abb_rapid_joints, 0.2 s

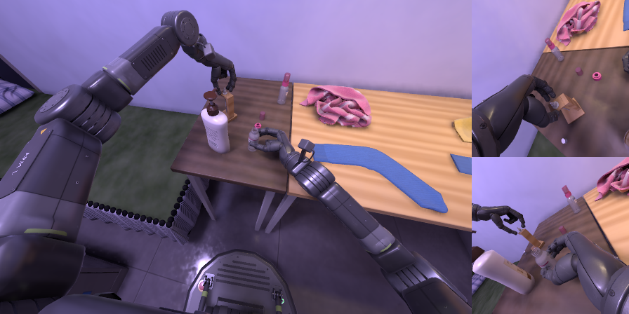R joints 36 30 -44 116 12 -36 109, 532 10 52, 25 93 -26, 97 -26 1, 29, tips 16 24 124, 23 67 126, 7 67 125, -10 43 56, -22 42 51. L joints 98 27 -71 59 88 -69 -15, 693 141 127, 0 1 -100, -71 71 1, 28, tips 15 -25 124, 24 -68 125, 6 -68 125, -10 -40 66, -21 -39 60. Torso joints 169. Base. Camera 165 12 458, 57 11 -81, 14 -99 -3
T_ROB_R: MoveAbsJ [35.5,30.1,-44.1,116.4,11.7,-35.7,108.7], vmax, fine, tool0;
T_ROB_R: g_MoveTo 28.6;
T_ROB_R: Set_thumb [16.1,23.6,124.3];
T_ROB_R: Set_index [23.3,67.4,125.8];
T_ROB_R: Set_middle [6.6,67.2,125.2];
T_ROB_R: Set_ring [-10.3,43.1,55.9];
T_ROB_R: Set_little [-22.1,41.6,50.7];
T_ROB_L: MoveAbsJ [98.5,26.9,-71.2,58.7,88.1,-68.6,-15.4], vmax, fine, tool0;
T_ROB_L: g_MoveTo 27.7;
T_ROB_L: Set_thumb [15.0,-25.3,124.1];
T_ROB_L: Set_index [24.2,-68.1,125.5];
T_ROB_L: Set_middle [6.0,-67.8,125.1];
T_ROB_L: Set_ring [-9.9,-40.2,66.2];
T_ROB_L: Set_little [-21.4,-39.2,59.8];
Set_torso [169.2];
Set_base [0.0,0.0,0.0];

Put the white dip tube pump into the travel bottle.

T_ROB_R: g_MoveTo 14.1;
T_ROB_R: Set_thumb [18.4,53.6,114.3];
T_ROB_R: Set_index [21.0,48.3,119.7];
T_ROB_R: Set_middle [6.3,54.4,120.8];
T_ROB_R: Set_ring [-10.6,42.5,55.7];
T_ROB_R: Set_little [-21.7,41.7,51.0];
T_ROB_L: g_MoveTo 18.1;
T_ROB_L: Set_thumb [15.0,-29.2,124.2];
T_ROB_L: Set_index [24.2,-62.3,125.5];
T_ROB_L: Set_middle [6.0,-62.9,125.1];
T_ROB_L: Set_ring [-9.9,-40.3,66.4];
T_ROB_L: Set_little [-21.2,-39.4,60.1];
Set_base [0.1,0.0,0.0];
